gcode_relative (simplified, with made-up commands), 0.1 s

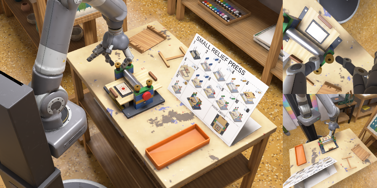R 501 39 150, 0 0 -100, -27 96 0, 33, tips 0 -30 176, 30 124 157, 0 27 178, -30 124 157. Base. Camera -530 -834 1305, 57 41 -71, 58 -81 0

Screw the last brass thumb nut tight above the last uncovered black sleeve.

G91 G1 X-0.2 Y-0.6 Z0.0 A0.0 B0.0 C11.0 S25.1
M100 (thumb) 0.0 1.4 0.0
M100 (middle) 0.0 -1.4 0.0
